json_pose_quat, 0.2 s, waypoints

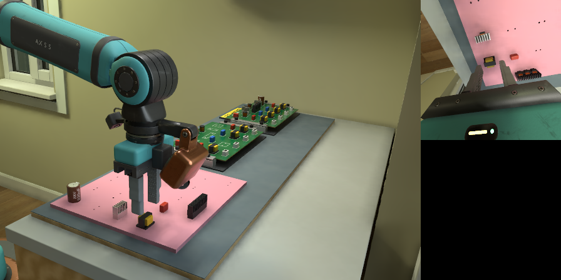R 682 -116 67, 0 1 -100, 14 99 1, 38. Camera 975 -674 409, -29 90 -33, 95 32 5
{"arm": {"position": [0.682, -0.116, 0.067], "rotation": [0.000, -0.072, -0.997, -0.004], "gripper": 0.038}}

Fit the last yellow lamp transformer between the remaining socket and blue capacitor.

{"arm": {"position": [0.682, -0.120, 0.065], "rotation": [0.000, -0.072, -0.997, 0.000]}}
